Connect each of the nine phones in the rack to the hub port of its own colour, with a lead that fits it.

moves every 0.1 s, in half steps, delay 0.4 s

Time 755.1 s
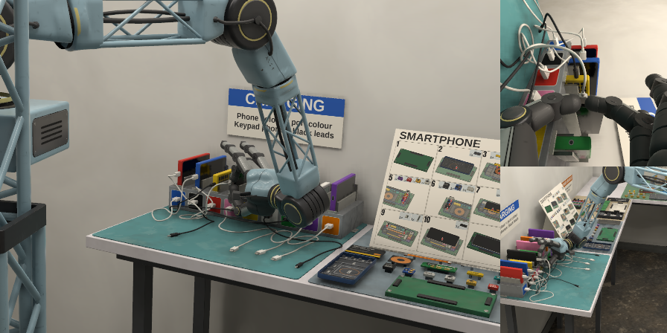C511 R496597683439503579505400508004t500484659i530595676m500512662r470595676e496496588

R502502512
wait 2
R502500510t500513491i500503499m500479486r500503499
R502500508t500507495i500513493m500489492r500513493
R501502506t500499498i500521488m500501497r500524486
R501502504t500496499i500526483m500506499r500521487
Rt500495499m500507499r500515489
R500502502t500495500i500510492r500509492
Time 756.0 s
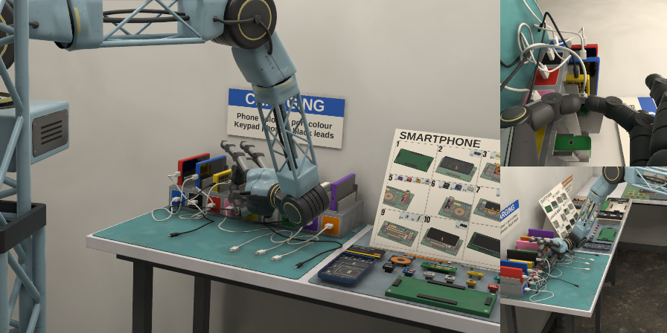C511 R496597683439504579505401509004t500484659i530596675m500512661r470596675e496496588

R500502500t500495500m500502500
R497504496r500504497
R493504495506502499500t500496500
R489506494508506498500
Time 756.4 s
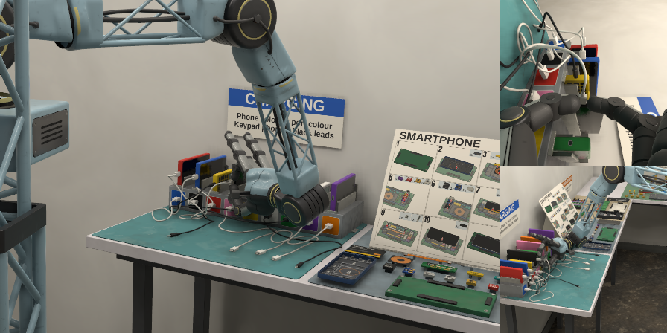C511 R496597683439504579505400508010t500483658i530622660m500516660r470618662e496495588

R487504495510510498500
R485502497510510500500
R488500501508508500500t500501500
R490500502506504499500t500502500
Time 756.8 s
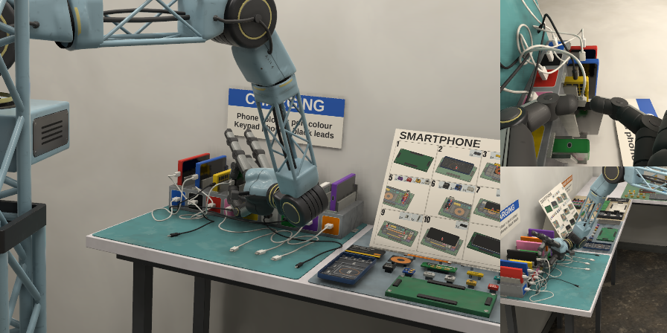C511 R495597682440503580504400506016t500479657i530624657m500518660r470625656e496495588

R496500501502502500500
hold
hold
hold
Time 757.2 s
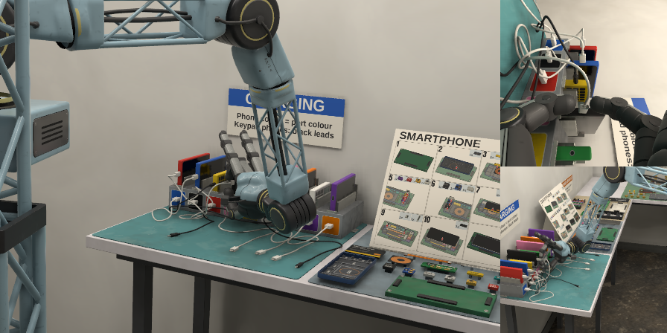C511 R492598682446498584504400500017t500478657i530625657m500518660r470625657e497495587

R502496500t500503500m500497500
R504494499t500504500m500495500
R504494499
Rt500504500m500496500
Rt500500499m500498499
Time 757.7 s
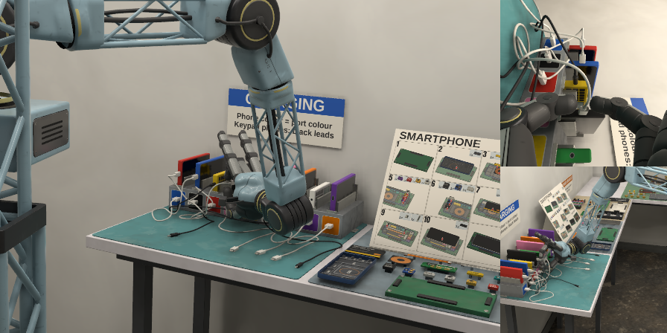C511 R492598682446498584504400500015t500480657i530625657m500518660r470625657e497495587

Rt500504497i500497502m500491495r500497503
R502500502t500506496i500493506m500489493r500492506
R503500505t500503498i500492506m500495497r500492507
R502500508t500504499i500492506m500495498r500492506
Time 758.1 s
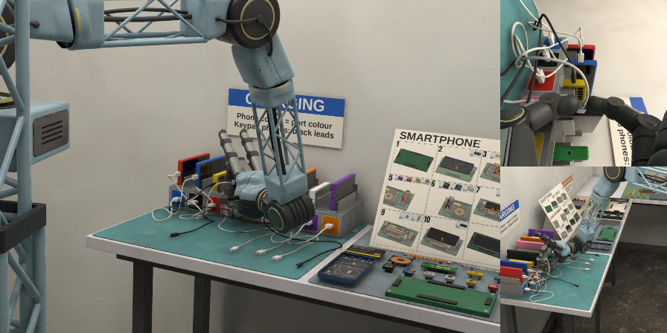C511 R493597682446498584504400500007t500483658i530625657m500513660r470625657e497495586

R502502512t500505499i500492506m500494498r500492506
R505502515t500506498i500492505m500492497r500492506
R506500517t500506498i500492505m500491496r500492505
R506498519t500507497i500492505m500490495r500492505
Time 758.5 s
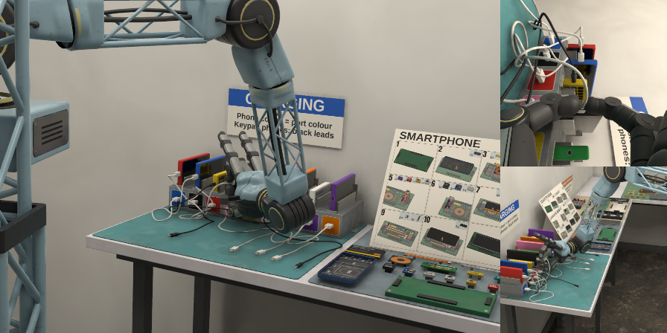C511 R493597683446498584504400500003t500484656i530616664m500510658r470617664e497495587

R509498523i500492505m500489495
R509498523502500500500i500492505r500494503
Rt500508496i500492504m500488495r500495503
Rt500509496m500487494r500495502
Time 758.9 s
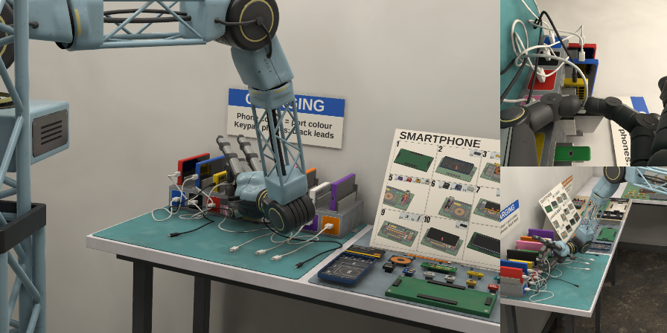C511 R493597683446498584504400500003t500484656i530607670m500510657r470606671e497496587

Rm500486494r500496502
Ri500498501r500498501
R510498516t500506498i500506497m500491497r500506497
R507498515t500501500i500517490m500500501r500516490
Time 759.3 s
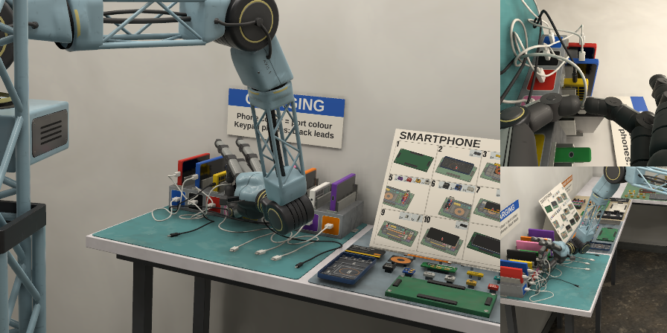C511 R493598683447497585504400499003t500484656i530597675m500510656r470599674e497496587

R507498513t500496502m500507504r500516490
R506498509t500496502i500516489m500508504r500516489
R501498506t500496502i500514489m500507503r500514489
R497500496
R497498495i500507495m500501500
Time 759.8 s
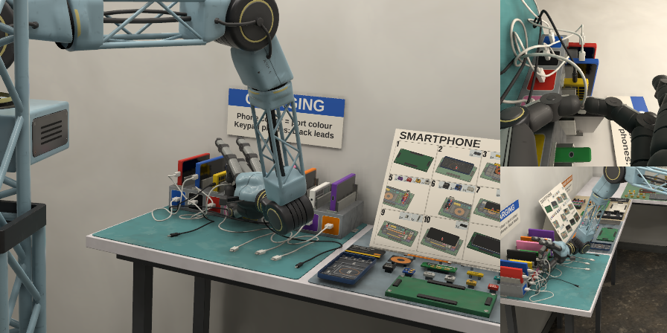C511 R493598683447497585504400499004t500484656i530606670m500511657r470608669e497496587

R499500496t500499500m500499500
R502500491i500502499e508502490
R506500482
R517500472t500501500
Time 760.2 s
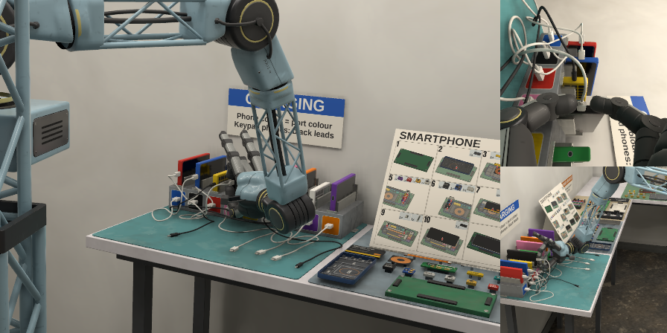C511 R493597684446497584504400499017t500479658i530623658m500519660r470624657e497496587

R519502465
R519502465
R518500470
R510500481
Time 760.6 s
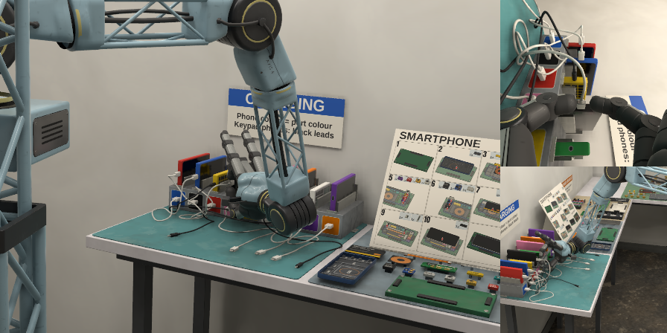C511 R495597680446497584504400499016t500479658i530624658m500518660r470625657e499496585

hold
hold
hold
R499498486t500502500m500498500
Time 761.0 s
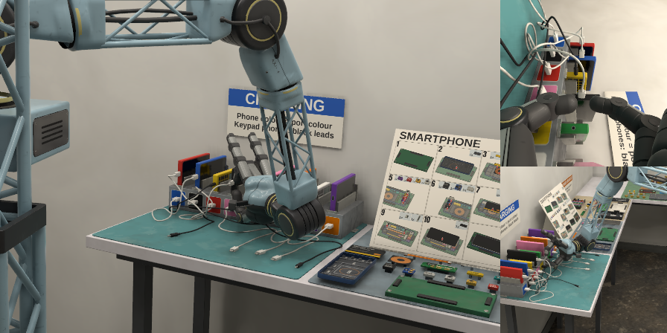C511 R498598674446497584504400499015t500480658i530624658m500518660r470625657e501495582

R496498470498500500500t500501499i500501499m500497499r500499501
R491496457488504502500t500505498i500498501m500492496r500495504
R485492450477510505500t500500499i500501499m500499500r500500501
R477488448463516510500t500503499i500500499m500495498r500498502
R471488449452522514500t500500501i500503497m500503502r500503498
